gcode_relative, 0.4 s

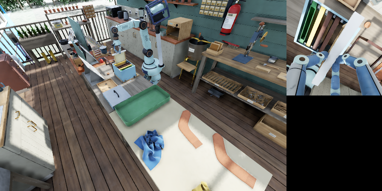R 381 -49 333, 1 8 -100, -3 -100 -8, 13, tips 0 -23 146, 7 7 143, -6 8 143. Base. Camera 1001 1305 984, -41 -58 -70, -79 61 -5

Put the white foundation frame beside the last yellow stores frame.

G91 G1 X0.8 Y-1.9 Z-32.4 A-0.3 B-1.4 C-0.5 S0.0
